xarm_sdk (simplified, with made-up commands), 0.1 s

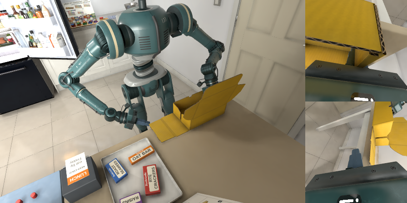R 274 -181 833, 51 77 -39, 22 32 92, 0. L 432 185 886, 51 -3 -86, 8 100 1, 9. Base. Camera 866 -446 1513, -69 36 -63, 52 85 -8
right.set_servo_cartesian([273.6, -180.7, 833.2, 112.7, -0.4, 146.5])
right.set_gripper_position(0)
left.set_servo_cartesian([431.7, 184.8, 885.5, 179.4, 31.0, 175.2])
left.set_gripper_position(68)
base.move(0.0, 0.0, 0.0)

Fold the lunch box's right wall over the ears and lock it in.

right.set_servo_cartesian([287.0, -178.8, 836.2, 112.8, -0.4, 146.6])
right.set_gripper_position(3)
left.set_servo_cartesian([432.8, 187.0, 876.5, 178.9, 31.7, 175.1])
left.set_gripper_position(0)
base.move(0.1, -0.1, 0.0)
